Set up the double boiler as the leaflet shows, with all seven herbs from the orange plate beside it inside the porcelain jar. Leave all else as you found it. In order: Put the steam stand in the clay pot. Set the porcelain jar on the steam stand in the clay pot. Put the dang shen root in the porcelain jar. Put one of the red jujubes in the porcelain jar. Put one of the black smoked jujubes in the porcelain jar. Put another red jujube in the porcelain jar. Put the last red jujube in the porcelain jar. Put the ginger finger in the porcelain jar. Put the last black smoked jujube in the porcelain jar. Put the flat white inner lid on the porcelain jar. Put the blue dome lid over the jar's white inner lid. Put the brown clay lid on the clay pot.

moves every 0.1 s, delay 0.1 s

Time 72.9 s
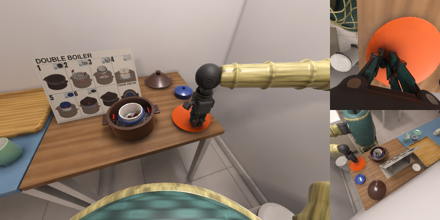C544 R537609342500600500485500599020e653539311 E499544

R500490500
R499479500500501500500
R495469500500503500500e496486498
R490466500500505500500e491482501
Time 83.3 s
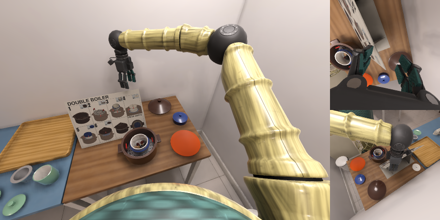C544 R444602412500600500534500594070e550532355 E499544

Re500490503
Re500490503
Re500490503
Re500490503
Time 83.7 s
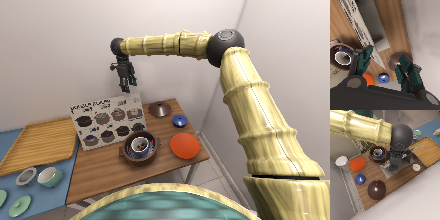C544 R444610412500600500534500594070e550536357 E499544

Re500490503
Re500490503
Re499490503
Re499490503
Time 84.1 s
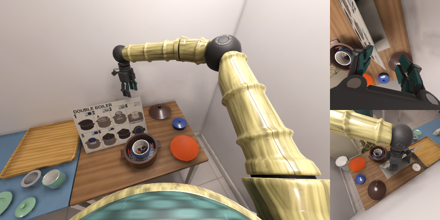C544 R444617412500600500534500594070e550539358 E499544

Re499490503
Re499489503
R500499499e499489503
Re499491503
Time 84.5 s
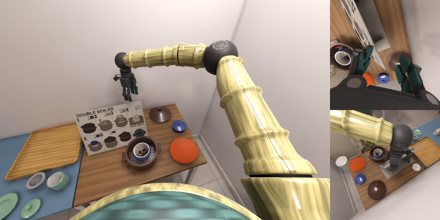C544 R444627412500600500534500594070e550544359 E499544

Re499493502
Re499493502
Re499494502
Re499494501
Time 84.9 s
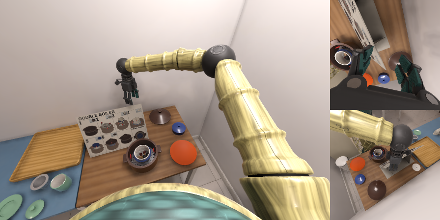C544 R444632412500600500534500594070e550547360 E499544

Re498496501
Re499495501
Re499495501
Re499497501
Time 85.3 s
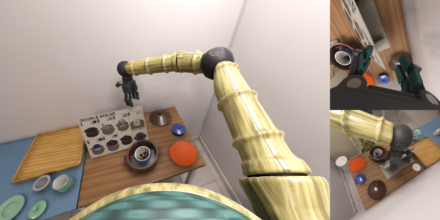C544 R444636412500600500534500594070e549548360 E499544

Re499498501
hold
R500499500e499499501
hold
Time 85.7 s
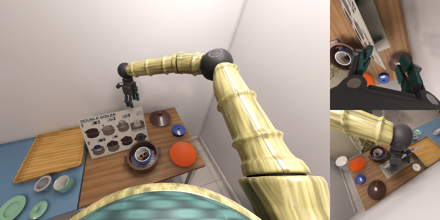C544 R444638412500600500534500594070e549549360 E499544

hold
hold
R501499500
R502499500 B500500501
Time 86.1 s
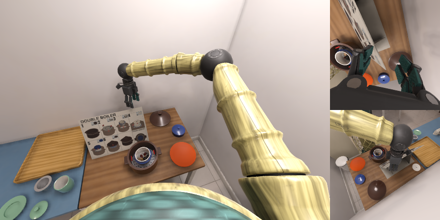C544 R444638412500600500534500594070e549550360 E499544

B500500502
R501500500500501499500 B500500504
R503500501 B500500505
R504500501 B500500506
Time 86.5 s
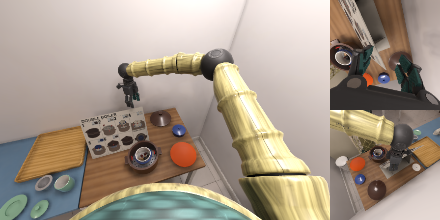C544 R445638412501600500535500594070e550549360 E499544

R506499502500501500500 B500500507
R508499502 B500500508
R510499502500501500500 B500500510
R511499503500502500500 B500500511
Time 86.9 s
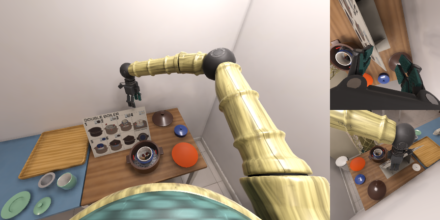C544 R448638413500600500536500593070e552548360 E499544

R512499504500502500500 B500500512
R514500503500502500500e515501500 B500500513
R516500503500502500500 B500500514
R518500504500503500500 B500500515
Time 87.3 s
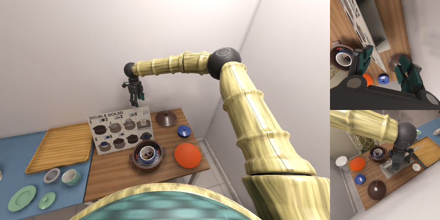C544 R454638414500600500539500592070e558549360 E499544

R519499504500503500500 B500500516
R520499504500503500500 B500500517
R522499504500503500500e519500499 B500500517
R523500504500503500500 B500500518
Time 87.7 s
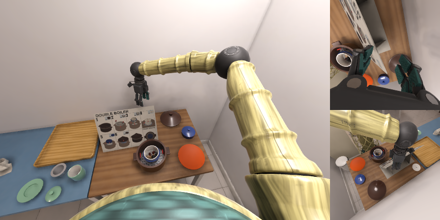C544 R463638416500600500543500590070e565547360 E499544

R525501504500504500500 B500500519
R525500504500504500500 B500500520
R526500503500504500500e522499497 B500500521
R527499503500504500500e523501497 B500500522
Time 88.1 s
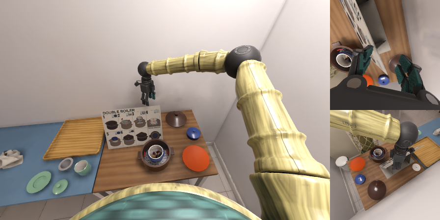C544 R474638418500600501548500587070e574546358 E499544

R529500503499504500500 B500500523
R530500503499504500500 B500500523
R531499502500504500500 B500500523
R532499502500504499500e526498493 B500500524
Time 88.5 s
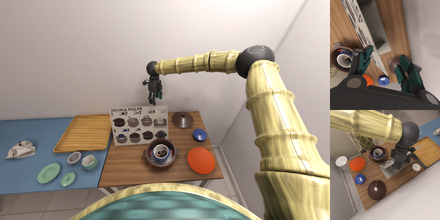C544 R487638419500600500554500584070e584545356 E499544

R533499501500505499500e526499493 B500500525
R534501501500505500500e527498492 B500500525
R534500500500505500500e528498491 B500500524
R535500499500505500500e527499491 B500500525
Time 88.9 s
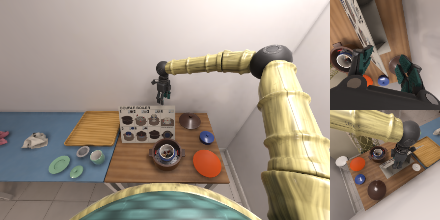C544 R501638420500600500560500580070e596544353 E499544

R535499498500505500500e527499490 B500500525
R535499499500505500500e526498489 B500500525
R535500498499505500500e526498488 B500500525
R535500497499505500500e526499488 B500500526
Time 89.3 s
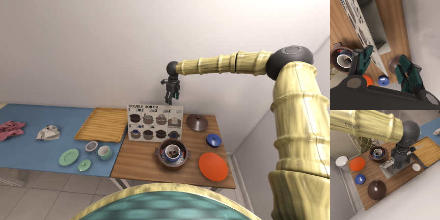C544 R519638419500600500566500575070e609543347 E499544

R534500496500505499500e526499487 B500500525
R535500495500505499500e526498486 B500500525
R536500494500505500500e527499485 B500500525
R535499494500505500500e527499484 B500500525
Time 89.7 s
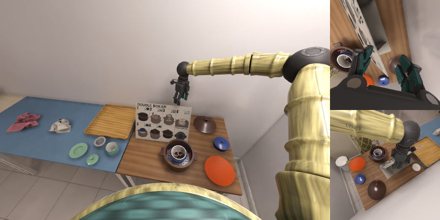C544 R534638417500600500572500570070e621543340 E499544

R534499494500505500500e525499484 B500500524
R533500493499505500500e524499484 B500500524
R533500492499505500500e523500484 B500500524
R533500492500504499500e523500483 B500500523
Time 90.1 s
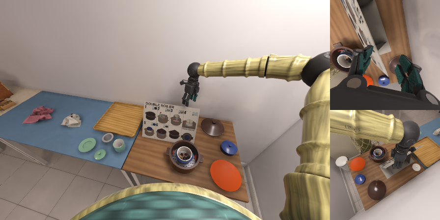C544 R549638414500600500577500564070e631543333 E499544

R532500492500504499500e523500482 B500500522
R532499491500505500500e523501482 B500500522
R530499490500505500500e522502482 B500500521
R529500490500504500500 B500500521
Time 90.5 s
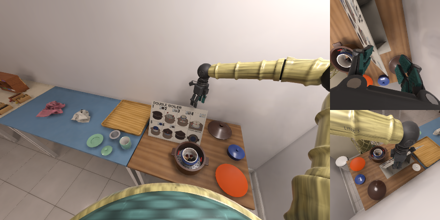C544 R561638410500600500580500559070e640544326 E499544

R528500491500504500500 B500500520
R526499491499504500500 B500500519
R526500490499504500500e518504483 B500500518
R525500490500504499500e518504482 B500500517
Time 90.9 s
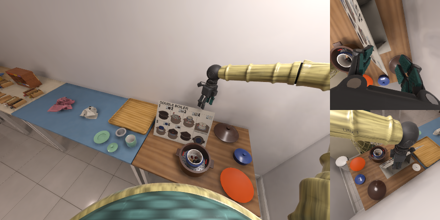C544 R573638406500600500584500555070e648544319 E499544

R524500490500504499500e516503483 B500500516
R522499490500503500500 B500500515
R520499490500503500500 B500500514
R519499491500503500500 B500500513
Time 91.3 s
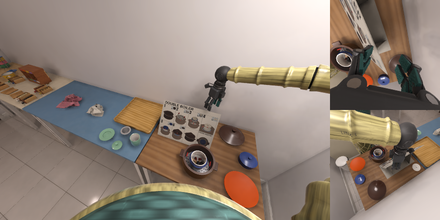C544 R584638402500600500587500550070e655545310 E499544

R518500491500503500500 B500500512
R516500492500503500500 B500500511
R514500493 B500500510
R513499493499502499500e508506491 B500500509
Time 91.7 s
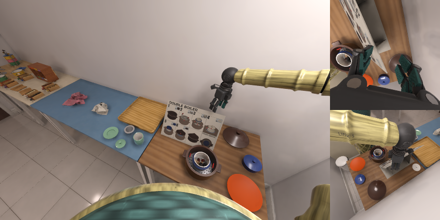C544 R591638399500600500588500547070e659546305 E499544

R512500493499502499500e508506491 B500500508
R511500494500502500500e507504491 B500500506
R509499495500502500500e506501491 B500500505
R508499495 B500500504
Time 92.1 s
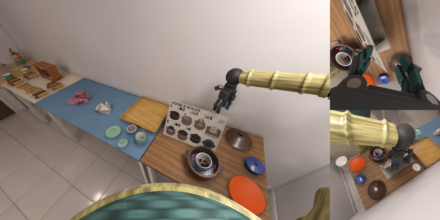C544 R595638396500600500590500544070e662548301 E499544

R505499496500501500500
R504500497 B500500501
R504500497500501500500
R503500498
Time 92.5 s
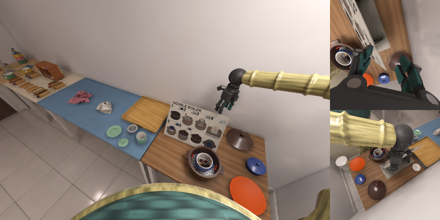C544 R598638395500600500590500543070e664548299 E499544

R502500498
hold
hold
R499499500
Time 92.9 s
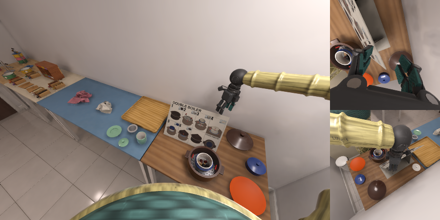C544 R598638394500600500590500543070e664548298 E499544

hold
hold
E492503
E468510
